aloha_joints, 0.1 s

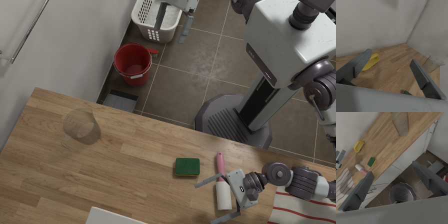R joints 16 136 11 144 -25 16 -17, 394 -213 341, 58 36 -73, 28 -93 -24, 104. L joints 7 65 -1 136 -23 -45 -93, 557 319 231, 98 -11 -17, -10 -99 8, 104. Torso joints 750. Camera 670 299 1095, -16 -32 -93, -88 48 -1
[0.115, 1.142, -0.019, 2.381, -0.407, -0.779, -1.628, 1.00, 0.277, 2.379, 0.196, 2.511, -0.430, 0.287, -0.288, 1.00, 0.750]

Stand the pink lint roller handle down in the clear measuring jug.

[0.304, 1.170, -0.204, 2.384, -0.568, -0.915, -1.329, 1.00, 0.278, 2.378, 0.196, 2.511, -0.430, 0.288, -0.289, 1.00, 0.750]
